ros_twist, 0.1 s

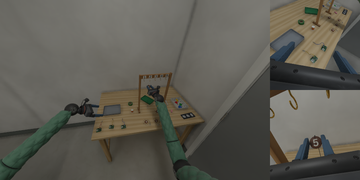R 971 -178 1097, 96 29 6, 29 -96 -4, 33. L 705 296 1023, 45 -69 -57, -84 -54 -2, 110. Camera 149 2 1627, 82 -3 -57, -3 -100 0

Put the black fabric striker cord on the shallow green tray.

right_twist: {linear: {x: 0.204, y: -0.055, z: 0.012}, angular: {x: 0.13, y: -0.51, z: -0.07}}
right_gripper: {position: 0.024}
left_twist: {linear: {x: 0.001, y: -0.002, z: 0.000}, angular: {x: 0.00, y: 0.00, z: 0.00}}
left_gripper: {position: 0.110}
